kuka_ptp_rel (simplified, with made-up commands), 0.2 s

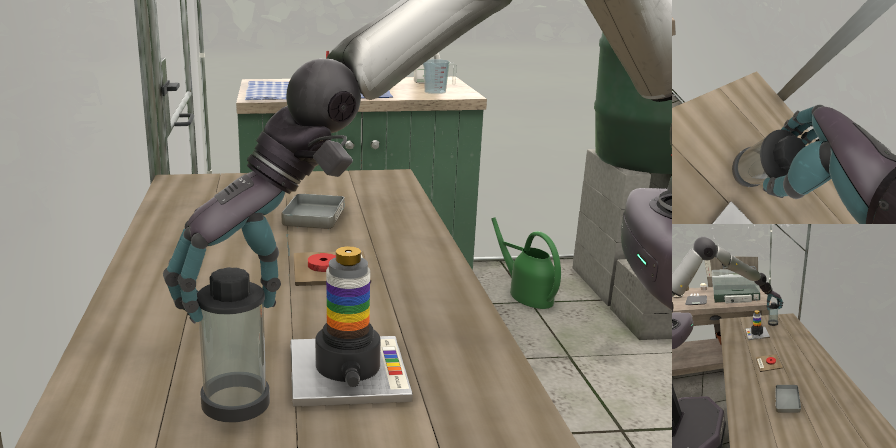R joints -18 43 16 78 -21 24 13, 632 319 147, 0 0 -100, 88 48 0, 63, tips 15 6 125, 21 83 125, 4 84 125, -13 77 121, -28 79 109. Torso joints 736. Base. Camera 424 1017 499, 13 -93 -35, -99 -13 0

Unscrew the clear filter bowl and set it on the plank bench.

PTP_REL {A1 -0.06, A2 0.01, A3 -0.04, A4 -0.03, A5 -0.01, A6 0.02, A7 0.04}
GRIP(47.8)
